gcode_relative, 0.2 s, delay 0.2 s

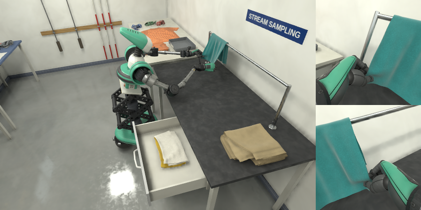R 802 -98 931, 69 57 -45, 71 -65 27, 0, tips 16 38 125, 21 50 126, 3 45 125, -13 47 122, -27 49 109. L 800 144 930, 72 -53 -45, -67 -69 -27, 0, tips 15 -37 126, 22 -53 126, 3 -49 127, -12 -46 122, -28 -49 109. Base. Camera -70 -1628 1830, 15 77 -62, 97 -24 -7

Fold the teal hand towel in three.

T1 G91 G1 X0.3 Y0.0 Z-0.3 A0.0 B0.1 C0.1 S0.0
T2 G91 G1 X0.3 Y0.0 Z-0.3
M100 (base) -16.8 0.0 0.0
